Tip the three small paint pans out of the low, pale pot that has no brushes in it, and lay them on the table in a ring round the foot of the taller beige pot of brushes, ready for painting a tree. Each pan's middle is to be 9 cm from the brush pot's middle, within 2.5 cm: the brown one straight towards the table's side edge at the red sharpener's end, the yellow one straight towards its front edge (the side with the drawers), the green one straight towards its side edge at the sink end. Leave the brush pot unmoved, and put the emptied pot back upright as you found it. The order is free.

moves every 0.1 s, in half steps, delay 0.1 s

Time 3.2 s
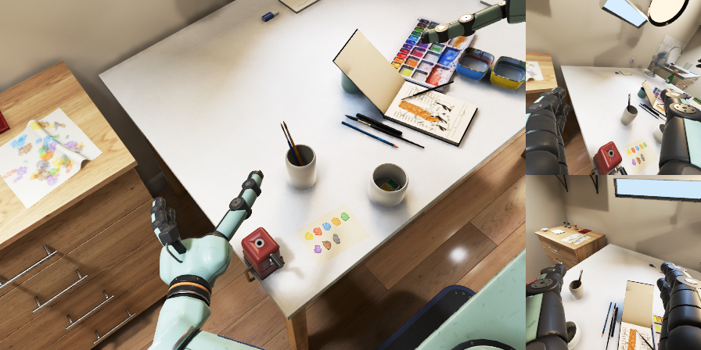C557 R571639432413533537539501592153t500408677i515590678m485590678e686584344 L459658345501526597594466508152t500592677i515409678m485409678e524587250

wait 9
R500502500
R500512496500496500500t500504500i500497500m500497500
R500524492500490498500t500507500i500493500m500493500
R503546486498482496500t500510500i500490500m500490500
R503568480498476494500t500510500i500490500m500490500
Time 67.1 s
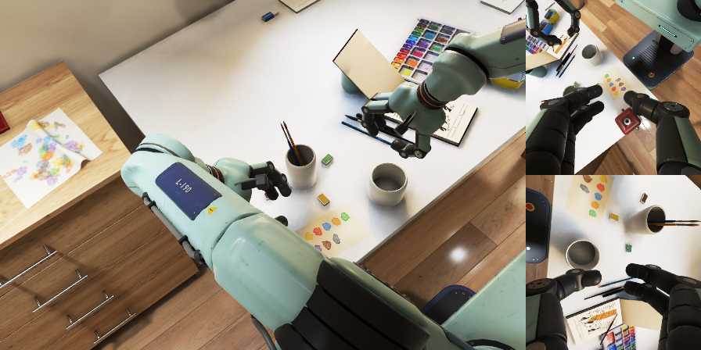C557 R547699401468593520433463565034t500471659i515527660m485528660e631582351 L488679350553582521504523403034t500529677i515473678m485473678e507595273

hold
hold
hold
hold
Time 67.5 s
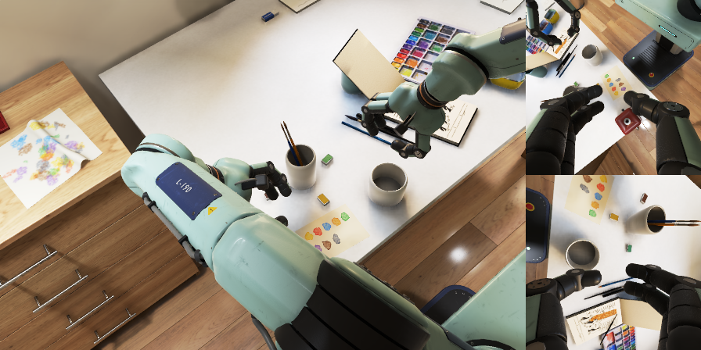C557 R547699401468593520433463565034t500471659i515527660m485528660e631582351 L488680350553582521504523403034t500529677i515473678m485473678e507595273

hold
hold
hold
hold
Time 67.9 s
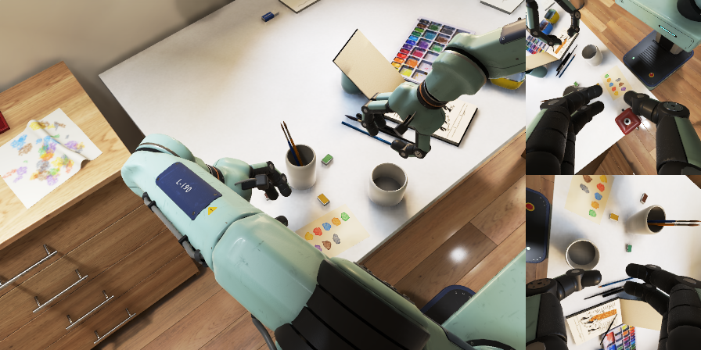C557 R547699401468593520433463565034t500471659i515527660m485528660e631582351 L488680350553582521504523403034t500529677i515473678m485473678e507595273

done
